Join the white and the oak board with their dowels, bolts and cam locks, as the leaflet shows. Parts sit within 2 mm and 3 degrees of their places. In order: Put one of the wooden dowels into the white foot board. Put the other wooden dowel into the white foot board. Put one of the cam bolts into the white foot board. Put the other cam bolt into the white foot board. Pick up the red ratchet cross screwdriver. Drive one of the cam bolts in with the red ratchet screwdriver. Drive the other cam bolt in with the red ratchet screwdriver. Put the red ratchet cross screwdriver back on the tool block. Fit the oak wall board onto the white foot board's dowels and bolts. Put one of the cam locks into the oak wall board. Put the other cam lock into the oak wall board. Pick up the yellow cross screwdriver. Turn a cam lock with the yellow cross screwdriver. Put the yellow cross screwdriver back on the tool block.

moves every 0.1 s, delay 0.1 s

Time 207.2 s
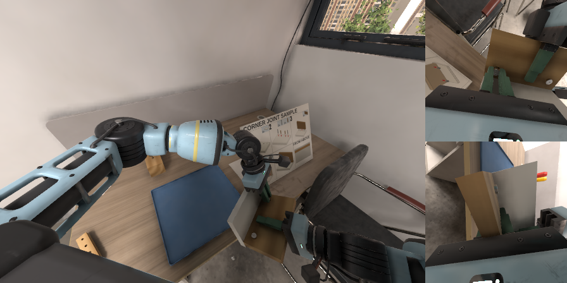C541 R537616295428551547458414529018e637559231 L547614309543586471446498416012e448554315

L501500497
hold
L501501497
L500501496
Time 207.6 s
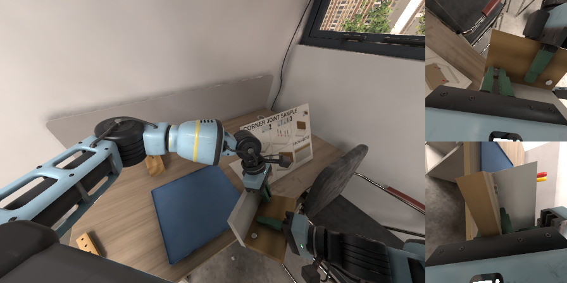C541 R537616295428551547458414529018e637560231 L547613309543586471446499416012e448554315

L499501497
L499501499
L500501500
L501501499
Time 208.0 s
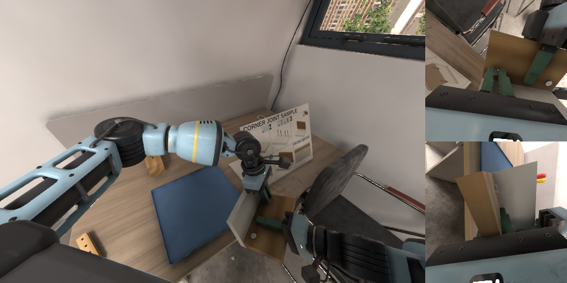C541 R536616295428550547458414528018e637559231 L547614308543585471446499416012e447554315

L501501499
L501501499
L501502499
L501502499
